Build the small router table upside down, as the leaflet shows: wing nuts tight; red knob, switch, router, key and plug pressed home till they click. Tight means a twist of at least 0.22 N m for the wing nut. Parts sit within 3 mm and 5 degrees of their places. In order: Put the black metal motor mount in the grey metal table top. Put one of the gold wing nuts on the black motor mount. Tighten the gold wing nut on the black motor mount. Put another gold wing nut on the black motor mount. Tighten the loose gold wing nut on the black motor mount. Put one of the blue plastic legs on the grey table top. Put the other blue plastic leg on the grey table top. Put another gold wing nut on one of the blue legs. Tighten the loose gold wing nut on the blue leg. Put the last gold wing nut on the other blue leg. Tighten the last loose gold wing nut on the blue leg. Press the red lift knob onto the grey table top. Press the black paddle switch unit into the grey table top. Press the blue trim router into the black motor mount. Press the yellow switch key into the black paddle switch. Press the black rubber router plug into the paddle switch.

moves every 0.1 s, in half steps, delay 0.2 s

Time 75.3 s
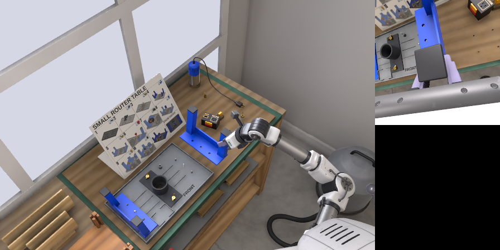C552 R525805458450579534569513571028e626797402

hold
R501494498503500504500
hold
hold
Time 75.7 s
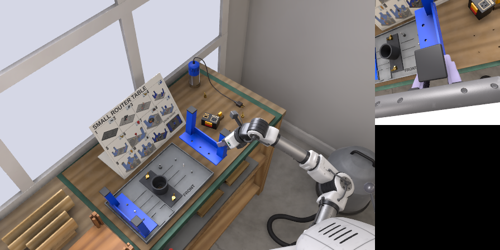C552 R524806458450580534569513571028e626797401

hold
hold
R478494490
R454496480502498501500
R436520476502496501500
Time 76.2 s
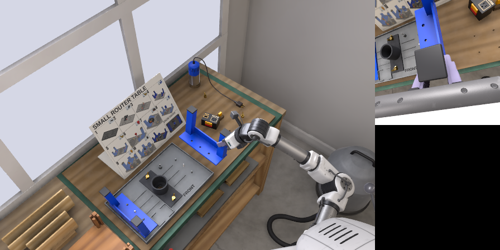C552 R524805458449579534569514571028e625797402

R433546478
R439560484501496503500
R450560489
R470554494
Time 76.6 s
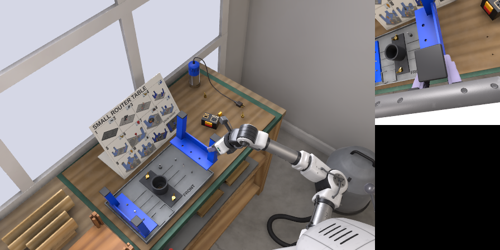C552 R510812453449579533567513573028e618799406

R486546497
R496532498500498500500
R498520499
R500508500
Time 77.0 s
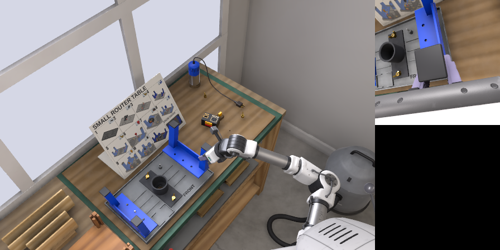C552 R504823452448579532566514574028e616804406

hold
hold
hold
R500498500
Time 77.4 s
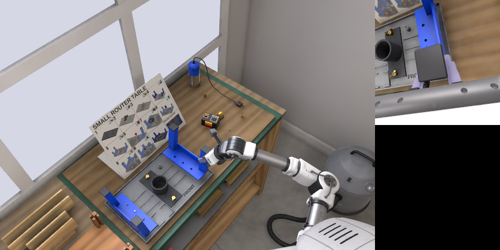C552 R504825452448580532566513574028e616805406

R500500500
R501508503
R504516506503502504500
R505520504
R502522501502500501500
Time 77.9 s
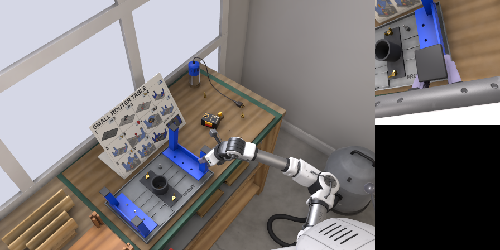C552 R504827453448579532566513574028e617805406

R500520500
R500518500
R500510500
hold
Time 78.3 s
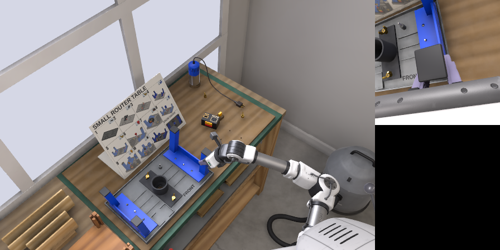C552 R505832453448579532566513574028e617809405

hold
R500502500500500500523
hold
hold
hold
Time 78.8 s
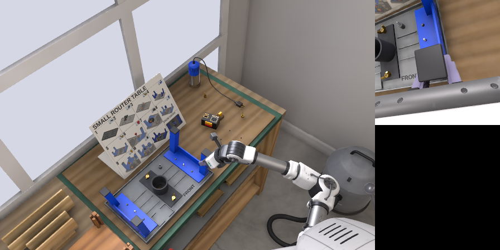C552 R505832453448579532566513574028e617809405

hold
hold
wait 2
R500470500
R500442500
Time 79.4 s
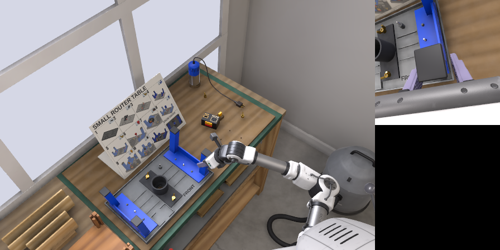C552 R505833453448579532566513574051e618809405

R498428499
R500426500
R502418501
R508420506e490462506
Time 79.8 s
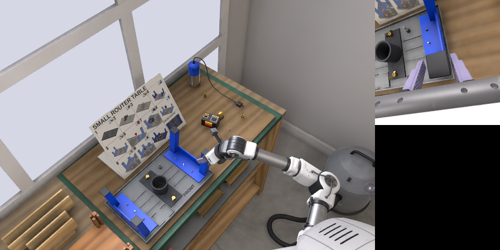C552 R505823453448579532566513574051e616803406

R529448532
R552484558
R556508563
R545516549
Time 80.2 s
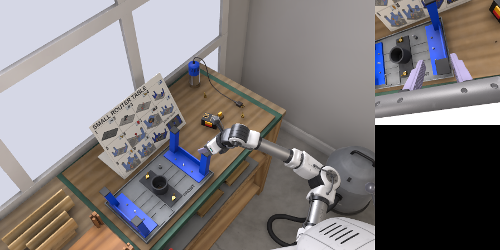C552 R507808456448579533566513574051e615796407

R531516533
R519514520
R508510511
hold
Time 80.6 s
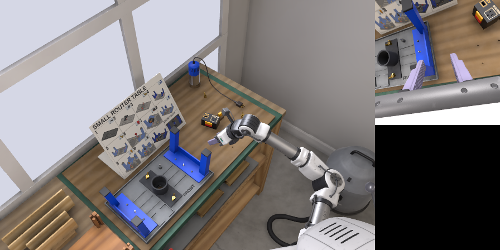C552 R517810467448579532566513574051e619799405

hold
hold
B504499500
B514497500
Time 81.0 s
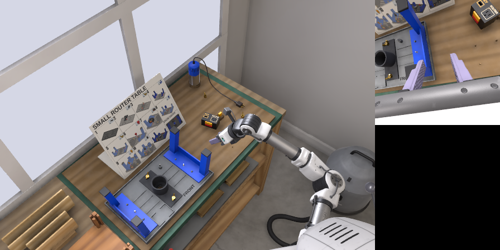C552 R518811468448579533566513574051e619799405

B528495499
B541492499
B551490499
B557489499
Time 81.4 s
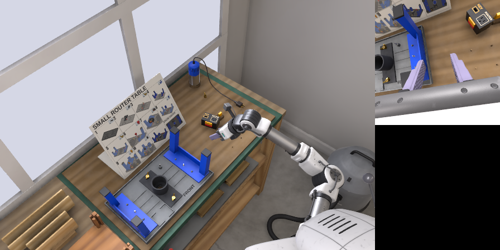C552 R519811476448579533567513574051e620799411

B559488499
B557488499
B551490499
B541492499
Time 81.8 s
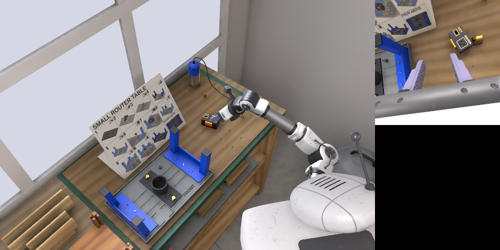C552 R521812504449579533567513573051e622799441

B528495500
B513497500
hold
hold
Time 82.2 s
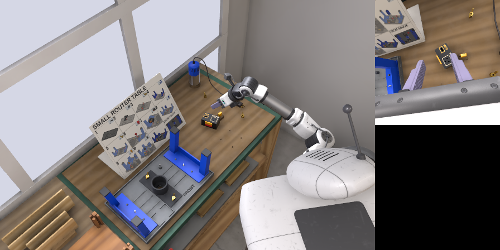C552 R522812518449579533567513573051e623799455

hold
hold
hold
hold
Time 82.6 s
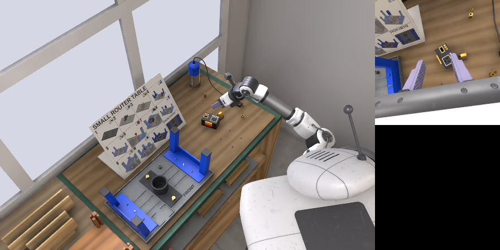C552 R523811517449579533567513573051e623799454

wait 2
R523492513495508493500
R548486530489518486500
R568500544482528482500
R577522552476536480476
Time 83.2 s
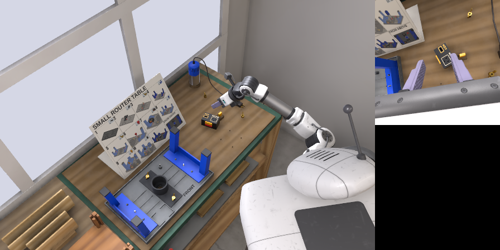C552 R524811519451581533569513572051e623798454

R578542551475540479500
R572554539474542481500
R567566527473544483500
R559574520473542483500
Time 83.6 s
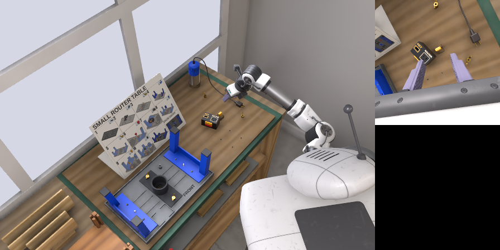C552 R542816530474592528588511547041e620790456

R550576511471538482500
R541574502468532483500
R530566497474524485500
R520558496480516486500
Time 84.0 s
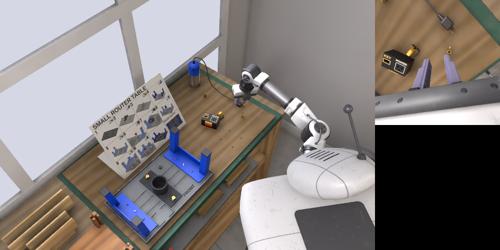C552 R553830533490598514598507520027e616790458

R510542498488508492500
R502528501
R500512500
hold
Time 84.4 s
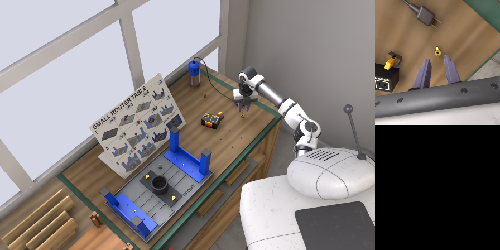C552 R558843533501600499600499506027e610794460

hold
hold
R500518500503514499500
R500534500503526499500
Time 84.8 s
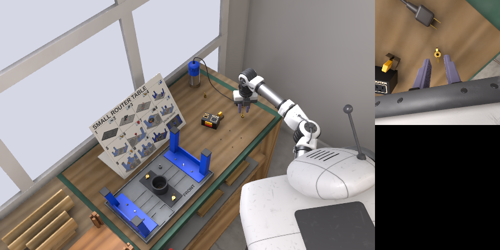C552 R558844533501600500600500506027e610794460

R502540501500520500500
R502536501500510500500
R500526500
R500516500
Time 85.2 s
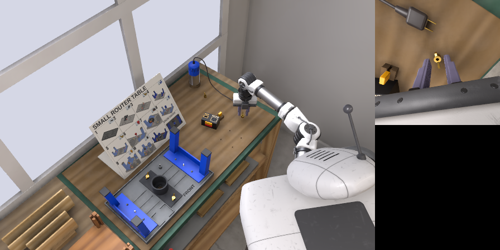C552 R558850533501600500600499493027e611797460

R500508500
hold
hold
R500500500500500500473
